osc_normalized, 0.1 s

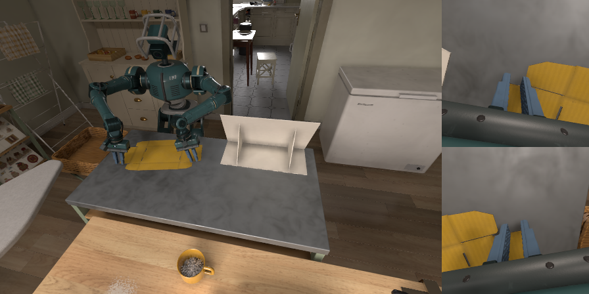R 614 -132 867, 14 -12 -98, 9 -99 13, 18. L 579 247 867, 13 25 -96, 8 -97 -24, 18. Base. Camera 1360 480 1595, -77 -9 -63, -9 100 -4

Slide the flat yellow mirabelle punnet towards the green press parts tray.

[-0.108, 0.058, 0.010, 0.006, 0.030, -0.001, 0.66, 0.083, 0.079, 0.012, -0.032, -0.027, -0.001, 0.68, 0.000, 0.000, 0.000]
